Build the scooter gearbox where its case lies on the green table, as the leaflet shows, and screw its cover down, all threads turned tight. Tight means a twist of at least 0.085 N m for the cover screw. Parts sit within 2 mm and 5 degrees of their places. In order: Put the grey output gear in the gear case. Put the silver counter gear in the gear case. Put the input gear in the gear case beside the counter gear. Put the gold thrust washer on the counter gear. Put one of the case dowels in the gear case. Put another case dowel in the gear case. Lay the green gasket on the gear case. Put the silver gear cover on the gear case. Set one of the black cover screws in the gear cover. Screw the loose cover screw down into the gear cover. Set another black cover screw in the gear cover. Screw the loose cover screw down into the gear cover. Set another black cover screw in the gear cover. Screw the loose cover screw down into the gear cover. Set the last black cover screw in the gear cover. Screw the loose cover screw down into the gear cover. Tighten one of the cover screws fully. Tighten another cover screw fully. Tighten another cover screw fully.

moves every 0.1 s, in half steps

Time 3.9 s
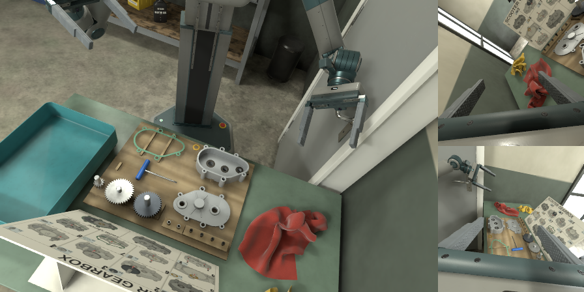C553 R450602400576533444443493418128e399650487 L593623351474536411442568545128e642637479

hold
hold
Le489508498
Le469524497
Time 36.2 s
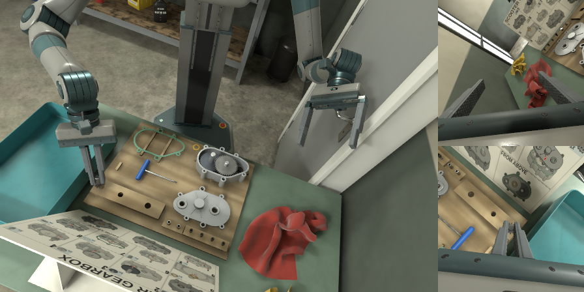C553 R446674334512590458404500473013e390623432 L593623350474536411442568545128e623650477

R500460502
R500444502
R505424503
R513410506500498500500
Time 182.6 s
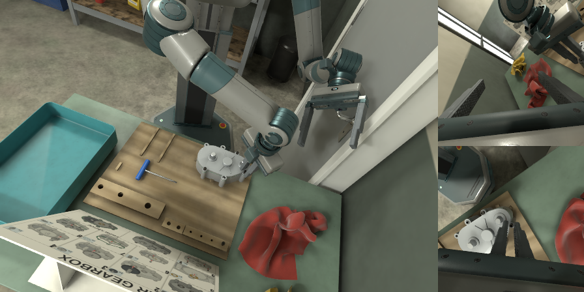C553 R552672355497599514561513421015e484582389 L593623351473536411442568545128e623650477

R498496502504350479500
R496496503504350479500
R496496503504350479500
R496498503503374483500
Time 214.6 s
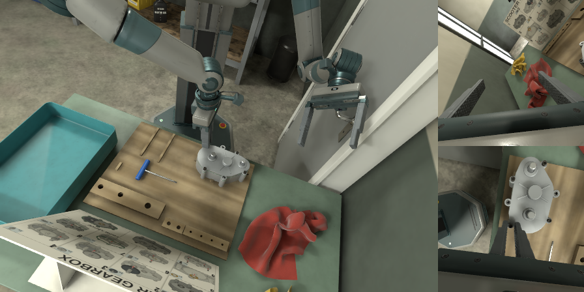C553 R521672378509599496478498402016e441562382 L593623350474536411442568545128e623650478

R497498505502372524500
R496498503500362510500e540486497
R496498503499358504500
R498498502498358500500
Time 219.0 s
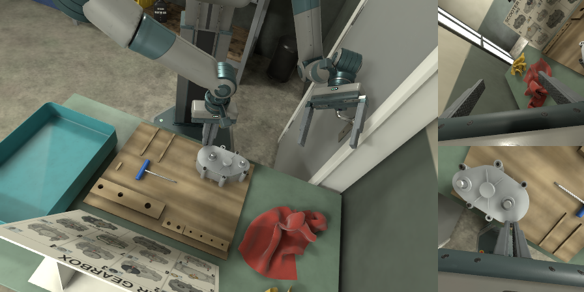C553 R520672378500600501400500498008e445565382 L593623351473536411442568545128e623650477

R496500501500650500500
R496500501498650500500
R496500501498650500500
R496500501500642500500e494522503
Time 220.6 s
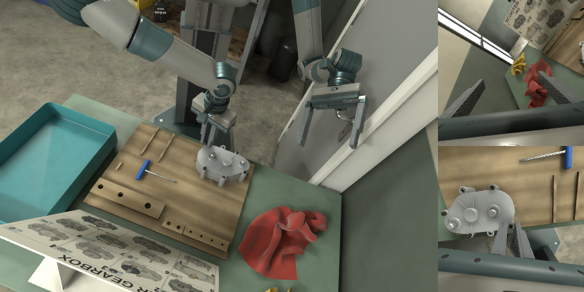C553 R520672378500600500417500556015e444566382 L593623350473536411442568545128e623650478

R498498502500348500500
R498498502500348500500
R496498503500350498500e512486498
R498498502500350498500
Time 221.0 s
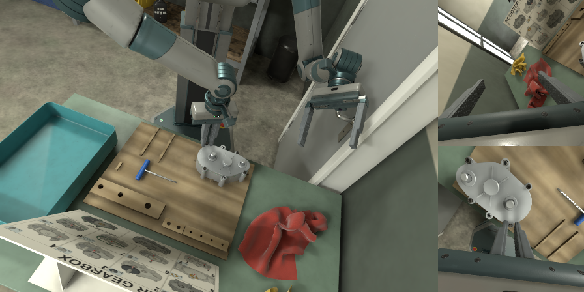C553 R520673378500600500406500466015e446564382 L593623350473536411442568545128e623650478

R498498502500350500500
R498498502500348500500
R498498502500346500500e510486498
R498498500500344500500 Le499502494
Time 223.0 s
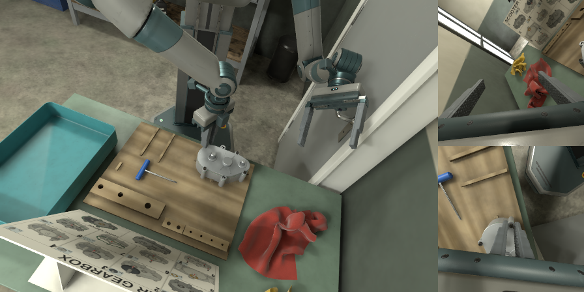C553 R520672378500600499567501574015e451556381 L593623350473536411442568545128e623650478

hold
R498498502500508500485
R498498502500548500500e484526501
R498498502500596500500
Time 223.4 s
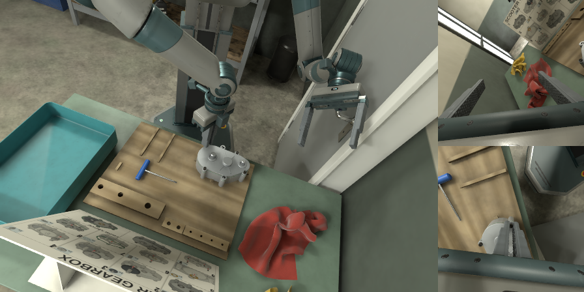C553 R520672378500600500571500570008e450557381 L593623350473536411442568545128e623650478

R498498502500632500500
R498498502500648500500
R498498502500652500500
R498498502500656500500
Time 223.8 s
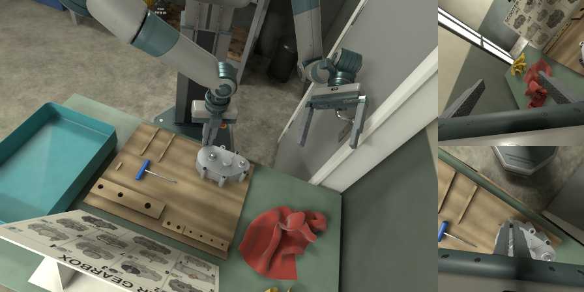C553 R520672378500600500600500503008e448561381 L593623350473536411442568545128e623650477

R498498502500658500500
R498498502500658500500e490518502
R498498502500658500500
R498498502500658500500
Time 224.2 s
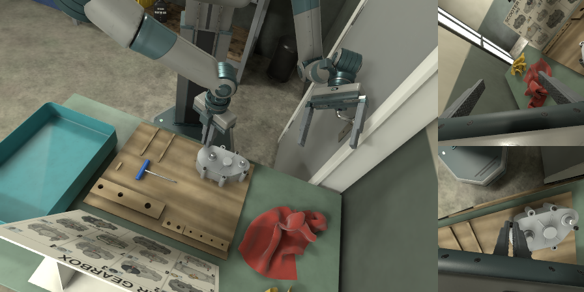C553 R520673378499600500567500426008e446564382 L593623350473536411442568545128e623650477

R498498502500660500500e488516502
R498498502500660500500
R498498502500660500500
R498498502500658500500
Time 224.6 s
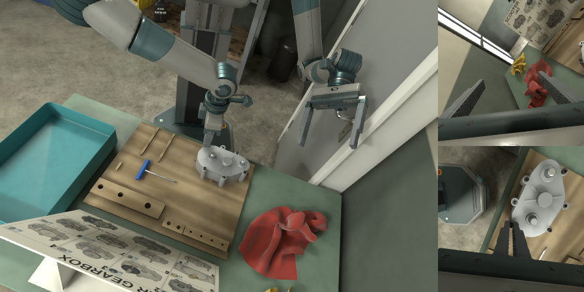C553 R520673378499600500486500401008e445567382 L593623350473536411442568545128e623650477

R498498502500658500500e491524504
R498498502500658500500
R498498502500660500500
R498498502500660500500e487522504
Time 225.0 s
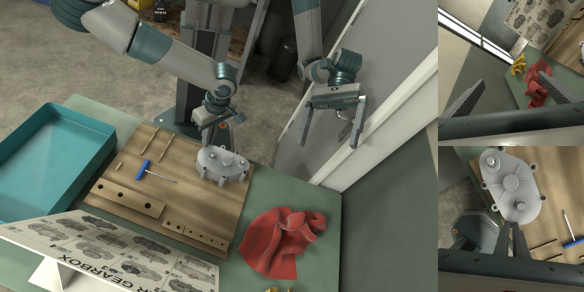C553 R520673378500600501415500447008e443571383 L593623350473536411442568545128e623650477

R498498502500660500500
R498498502500658500500
R498498502498658500500
R498498502498658500500e489526506
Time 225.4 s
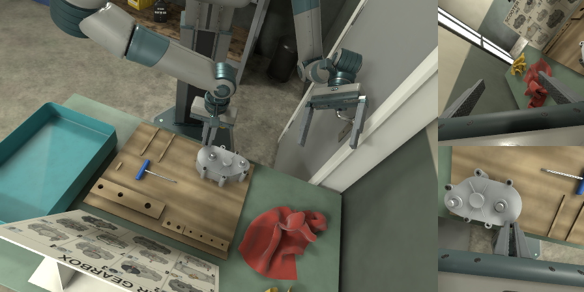C553 R520673378500600500405500531008e441575383 L593623350473536411442568545128e623650477

R498498502500660500500
R498498502500654500500
R498498502500616500500
R498498502500568500500
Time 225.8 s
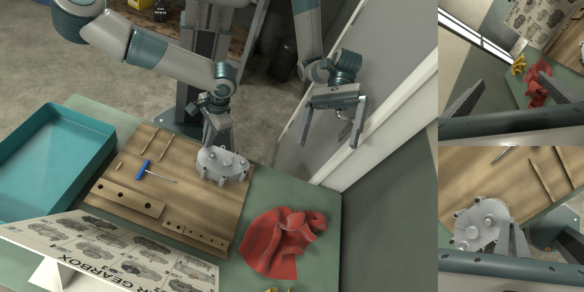C553 R520673378500600500458500591008e440580384 L593623350473536411442568545128e623650477

hold
hold
hold
hold
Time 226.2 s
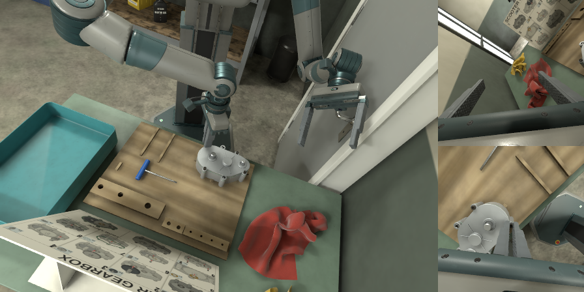C553 R520673378500600500470500595008e439580385 L593623350473536411442568545128e623650477

R498498502500452498510
R498498502500402498507e507478495
R496498501500362500500
R498496500500346500500
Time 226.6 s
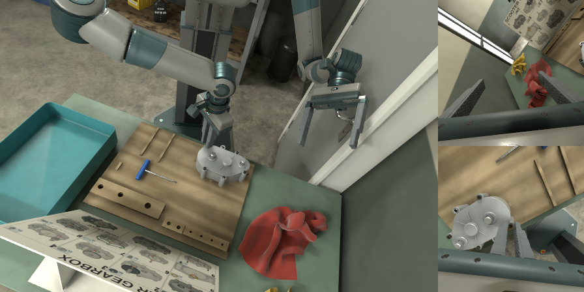C553 R520673378500600500436500576015e440578384 L593623350473536411442568545128e623650477

R498498502500342500500
R498498502500342500500e515472493
R498498502500342500500
R498498502500342500500
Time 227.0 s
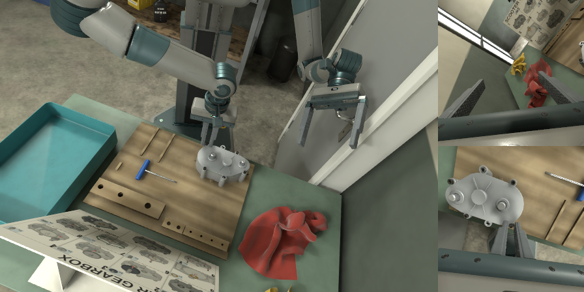C553 R520673378500600500400500501015e442573383 L593623350473536411442568545128e623650478

R498498500500340500500
R498498502500340500500e513478496
R496498503500340500500
R498496502502342500500
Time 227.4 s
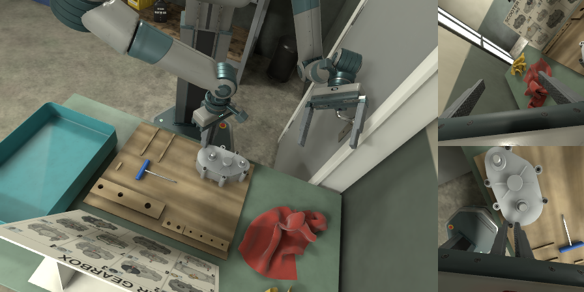C553 R520673378500600500435500424015e444570382 L593623350473536411442568545128e623650477

R496498503502342500500e509476496
R498498502502342500500
R498498502500340498500
R498498502500340500500
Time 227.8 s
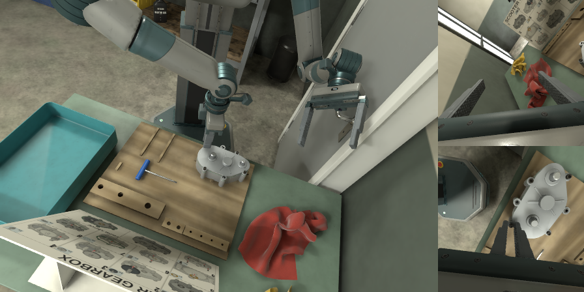C553 R520673378499600500517501401015e445566382 L593623350473536411442568545128e623651477

R498498500500340500500e510482498
R498498500500342500500
R498498500500344500500
R498498502500346500500e508482499
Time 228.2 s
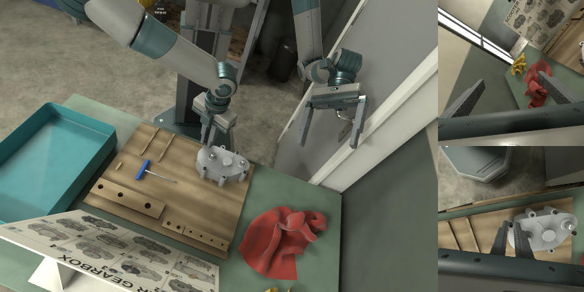C553 R520673378500600500586500449015e446563382 L593623350473536411442568545128e623650477

R498498502500348500500
R498498502500348500500
R498498502500348500500
R498498502500350500500
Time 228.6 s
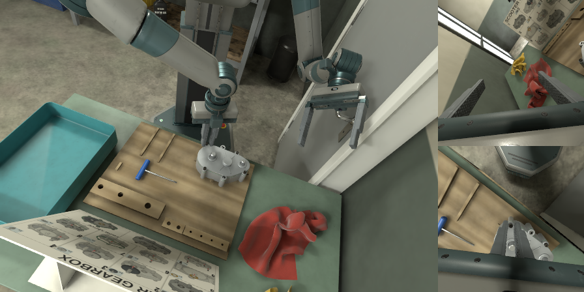C553 R520673378500600500598500520015e448561381 L593623350473536411442568545128e623650477

R496498503500382500500e506488499
R498498500500426500500 Le500498498
hold
hold
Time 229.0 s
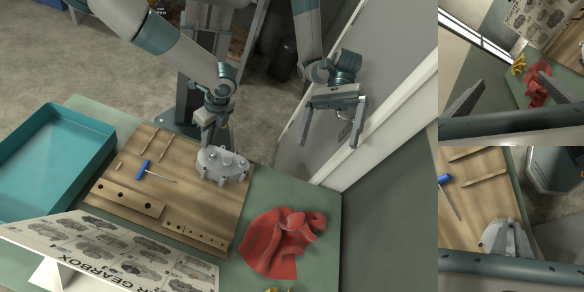C553 R520672378500600500568500574015e449559381 L593623350473536411442568545128e623650477

hold
hold
R498498502500546500485e482542503
R498498502500594500500
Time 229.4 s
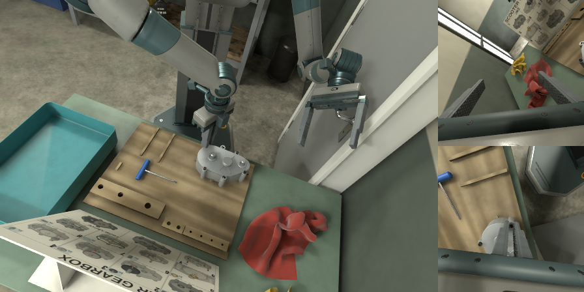C553 R520673378500600500570500572008e449560381 L593623350473536411442568545128e623650478

R496498503500632500500
R496498503500646500500
R498498502500650500500
R498498502500652500500
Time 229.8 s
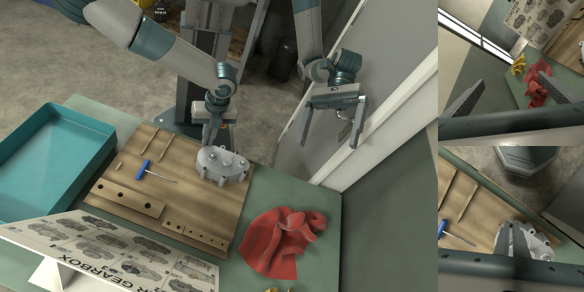C553 R520673378500600500600500506008e445566382 L593623351473536411442568545128e623649478

R498498502500654500500e490518502
R498498502500656500500
R498498502500658500500
R498498502500660500500
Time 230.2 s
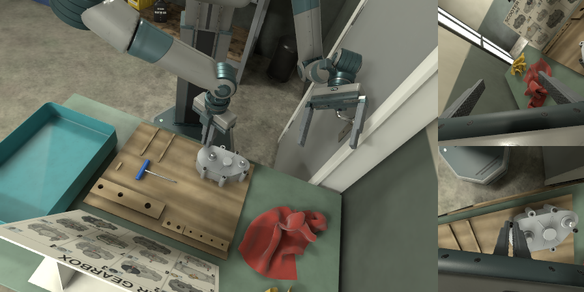C553 R520673378500600500570500428008e443569382 L593623350473536411442568545128e623650477

R498498502500660500500
R498498502500660500500
R498498502500658500500e495526505
R498498502500658500500
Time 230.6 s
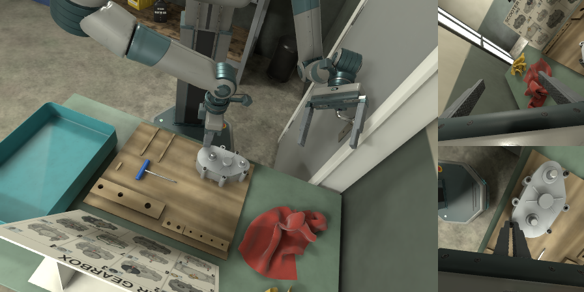C553 R520673378500600500490500401008e442574383 L593623350473536411442568545128e623650477

R498498502500660500500
R498498502500660500500
R498498502500660500500e491532508
R498498502500660500500
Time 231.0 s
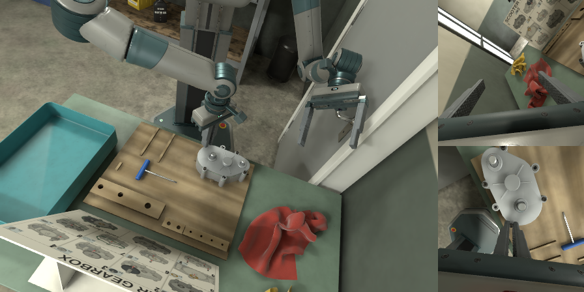C553 R520673378500600501417500444008e440578384 L593623350473536411442568545128e623650478

R498498502500660500500
R498498502500660500500e491530508
R498498502500658500500
R498498502500658500500
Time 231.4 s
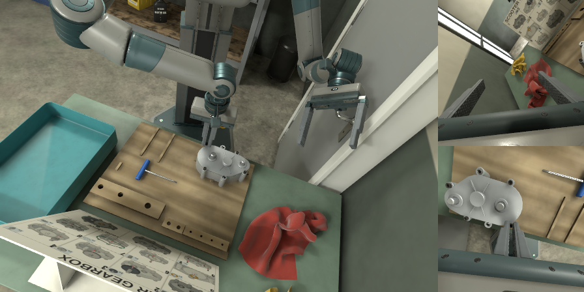C553 R520673378500600501401500517008e438583385 L593623350473536411442568545128e623650477

R498498502500660500500
R498498502500658500500
R498498502500624500500e497526509
R498498502500578500500
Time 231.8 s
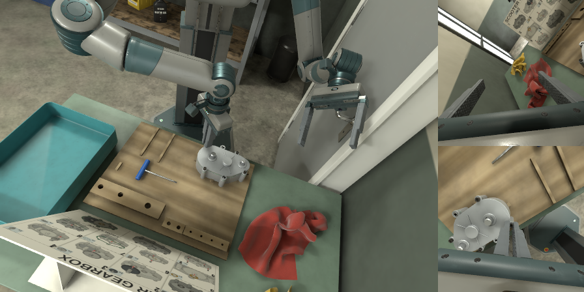C553 R520673378500600500457500590008e437589387 L593623350473536411442568545128e623650477

hold
hold
hold
hold
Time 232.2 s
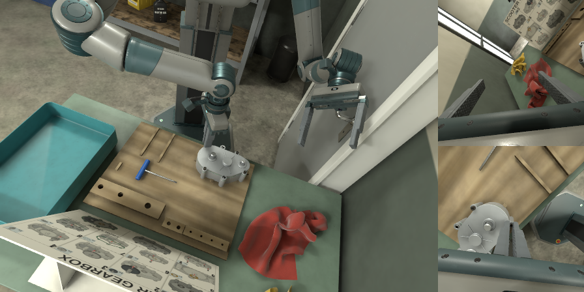C553 R520673378500600500471500596008e437590388 L593623350473536411442568545128e623650477

R498498502500450500510
R498498502500402500507
R498498502500362500500
R498498500500348500500
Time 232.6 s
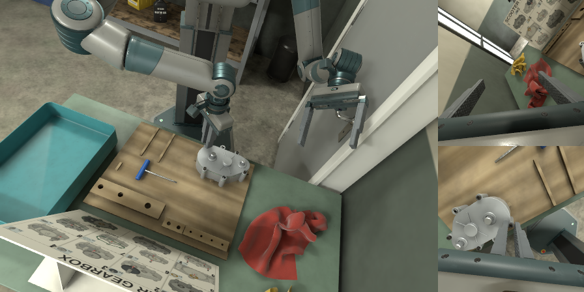C553 R520673378500600500436500577015e438587387 L593623351473536411442568545128e623650477

R498498502500342500500e508462488
R496498503500340498500
R498498502500340498500
R496498503500342498500
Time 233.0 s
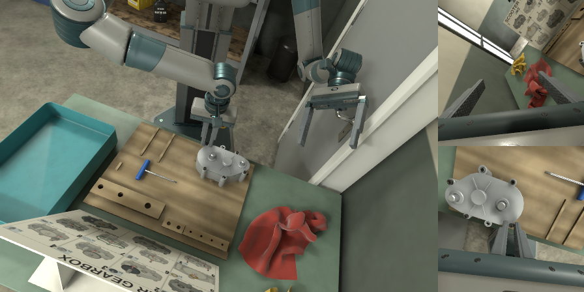C553 R520673378500600501400500501015e439582385 L593623350473536411442568545128e623650477

R498498500500342500500e515468491
R498498500500342500500
R498498500500342500500
R498498502500340500500e515472493
